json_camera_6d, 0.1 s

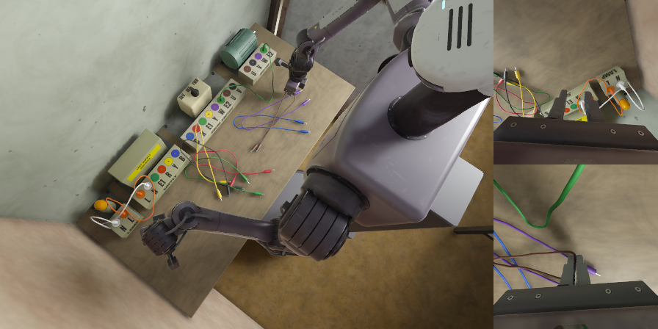R 189 -314 1219, -5 27 96, 44 -86 26, 3. L -255 188 878, -23 6 97, -94 26 -24, 30. Base. Camera 1939, 5 -25 -97
{"right": {"position": [0.189, -0.314, 1.219], "rotation": [-0.898, -0.434, 0.072, 0.437, -0.861, 0.260], "gripper": 0.003}, "left": {"position": [-0.255, 0.188, 0.878], "rotation": [0.269, 0.963, 0.001, -0.936, 0.262, -0.236], "gripper": 0.030}, "base": [0.000, 0.000, 0.000]}

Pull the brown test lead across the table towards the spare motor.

{"right": {"position": [0.194, -0.320, 1.228], "rotation": [-0.891, -0.448, 0.073, 0.452, -0.856, 0.250], "gripper": 0.024}, "left": {"position": [-0.255, 0.188, 0.878], "rotation": [0.269, 0.963, 0.001, -0.936, 0.262, -0.236], "gripper": 0.030}, "base": [0.000, 0.000, 0.000]}
